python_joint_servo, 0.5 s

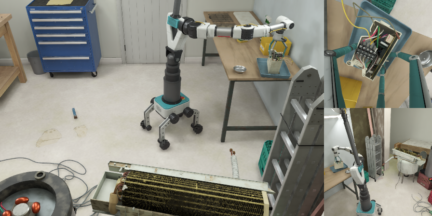R joints 106 58 -99 48 -86 92 34, 646 -549 134, 0 0 -100, -71 71 0, 78, tips 0 -71 198, 22 27 197, -13 27 197. Torso joints 253. Base. Camera -1342 -1853 1210, 45 67 -59, 83 -56 0
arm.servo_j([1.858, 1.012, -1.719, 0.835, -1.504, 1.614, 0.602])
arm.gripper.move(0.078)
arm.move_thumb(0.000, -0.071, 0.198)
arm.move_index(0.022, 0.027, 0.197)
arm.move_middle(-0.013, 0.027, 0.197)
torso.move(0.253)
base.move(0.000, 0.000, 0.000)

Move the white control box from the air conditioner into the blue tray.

arm.servo_j([1.834, 1.017, -1.718, 0.842, -1.502, 1.589, 0.606])
arm.gripper.move(0.063)
arm.move_thumb(0.000, -0.034, 0.197)
arm.move_index(0.013, 0.008, 0.194)
arm.move_middle(-0.004, 0.002, 0.191)
